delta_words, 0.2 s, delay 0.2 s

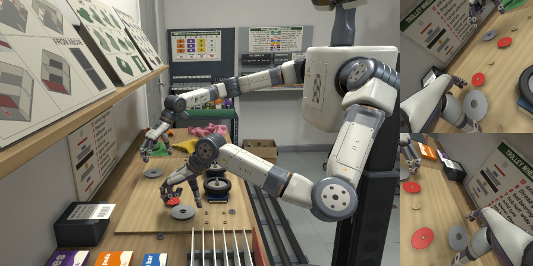R -180 421 1070, 1 100 0, -80 0 -60, 96, tips 15 -9 124, 23 103 125, 6 102 125, -10 40 66, -21 39 59. L -65 461 780, 0 100 0, 92 -1 -39, 96, tips 15 9 124, 24 -102 125, 6 -103 125, -10 -40 66, -21 -40 59. Base. Camera 522, -1 29 96, 100 2 0

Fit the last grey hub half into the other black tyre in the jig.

R left 25 down 38 away 2 ccw 1t500500500i500500500m500500500r500500500l501500500 L right 0 tipaway 0t500500500i500500500m500500500r500500500l499500499 B500500500
